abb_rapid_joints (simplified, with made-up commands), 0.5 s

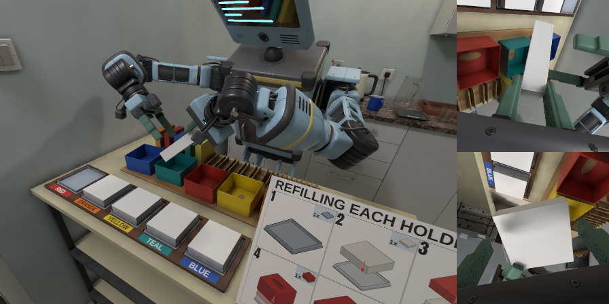R joints 124 55 -91 99 -50 65 97, 513 -171 1065, 0 71 -70, -87 -35 -36, 110. L joints 106 13 -60 77 108 -81 58, 518 -67 1088, -22 -70 -68, 0 -70 72, 28. Torso joints 417. Base. Camera 948 252 1339, -78 -38 -49, -47 88 5
T_ROB_R: MoveAbsJ [123.9,55.3,-90.8,98.9,-49.9,64.8,97.4], v10, fine, tool0;
T_ROB_R: g_MoveTo 110.0;
T_ROB_L: MoveAbsJ [106.2,13.4,-60.4,77.4,108.0,-80.9,57.8], v10, fine, tool0;
T_ROB_L: g_MoveTo 27.8;
Set_torso [417.2];
Set_base [0.0,0.0,0.0];

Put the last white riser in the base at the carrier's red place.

T_ROB_R: MoveAbsJ [123.9,51.4,-92.0,96.6,-50.7,67.2,98.7], v40, fine, tool0;
T_ROB_L: MoveAbsJ [106.3,13.4,-60.4,77.4,108.0,-80.9,57.9], v10, fine, tool0;
T_ROB_L: g_MoveTo 22.2;
Set_base [-0.2,-0.2,0.0];
